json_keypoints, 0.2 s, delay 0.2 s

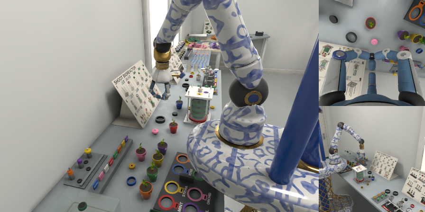R 418 -115 202, 1 1 -100, 10 99 1, 13, tips 0 -14 132, 12 8 132, -13 8 132. Base. Camera 60 607 602, 40 -78 -48, -89 -45 -2
{"arm": {"points": [416.7, -116.4, 321.8, 415.9, -131.1, 201.6, 419.2, -98.4, 202.1], "thumb": [0.0, -14.1, 131.6], "index": [11.7, 8.2, 131.7], "middle": [-12.5, 8.1, 132.5]}, "base": [0.0, 0.0, 0.000]}

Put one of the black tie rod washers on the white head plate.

{"arm": {"points": [362.9, -210.3, 359.1, 363.1, -220.1, 239.1, 361.9, -200.1, 239.2], "thumb": [0.0, -10.4, 129.0], "index": [5.1, 5.4, 127.7], "middle": [-4.5, 5.1, 127.5]}}
